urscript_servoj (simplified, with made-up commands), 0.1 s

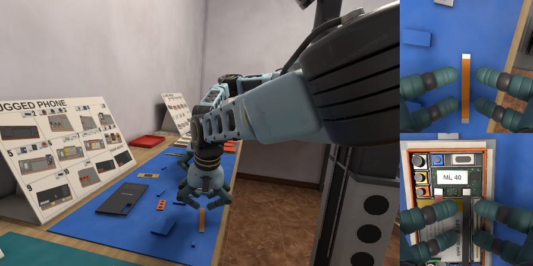R joints 86 25 -110 107 -99 54 -95, 387 16 17, 1 28 -96, 100 -2 0, 14, tips 19 -15 109, 19 15 109, -19 14 108, -19 -17 109. L joints 83 81 -110 137 -105 56 -112, 322 203 30, 6 -30 -95, -98 -20 0, 15, tips 19 15 109, 19 -15 109, -19 -16 109, -19 16 109. Torso joints 655. Base. Camera 238 708 326, 20 -96 -21, -97 -21 6
right: servoj([1.5084, 0.4353, -1.9190, 1.8715, -1.7214, 0.9489, -1.6588])
right: rq_move(222)
right: set_thumb([0.019, -0.015, 0.109])
right: set_index([0.019, 0.015, 0.109])
right: set_middle([-0.019, 0.014, 0.108])
right: set_ring([-0.019, -0.017, 0.109])
left: servoj([1.4435, 1.4055, -1.9226, 2.3867, -1.8314, 0.9777, -1.9519])
left: rq_move(221)
left: set_thumb([0.019, 0.015, 0.109])
left: set_index([0.019, -0.015, 0.109])
left: set_middle([-0.019, -0.016, 0.109])
left: set_ring([-0.019, 0.016, 0.109])
set_torso([0.655])
set_base([0.000, 0.000, 0.0000])

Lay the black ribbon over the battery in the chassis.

right: servoj([1.5081, 0.4353, -1.9168, 1.8682, -1.7185, 0.9475, -1.6643])
right: set_middle([-0.019, 0.019, 0.111])
right: set_ring([-0.019, -0.017, 0.110])
left: servoj([1.4437, 1.4047, -1.9224, 2.3851, -1.8300, 0.9776, -1.9530])
left: rq_move(220)
left: set_thumb([0.019, 0.016, 0.109])
left: set_index([0.019, -0.016, 0.109])
left: set_ring([-0.019, 0.016, 0.108])
set_base([0.000, 0.000, -0.0002])
